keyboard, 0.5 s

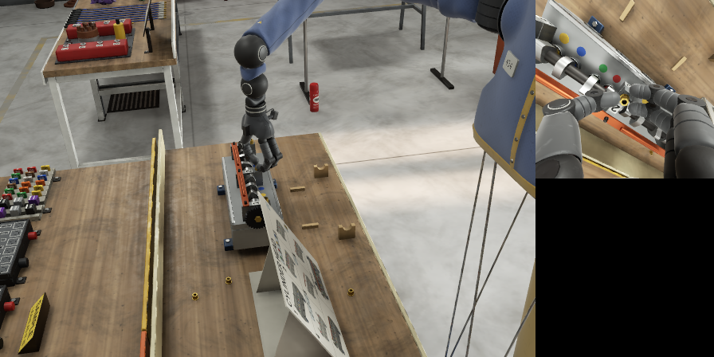R -73 907 1547, -1 100 1, 69 1 -73, 12, tips 0 -18 158, 15 16 159, -15 17 160. Base. Camera 1081, -3 52 85, 100 5 0

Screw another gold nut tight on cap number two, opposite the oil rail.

> a6 w3 q51 l1 x1
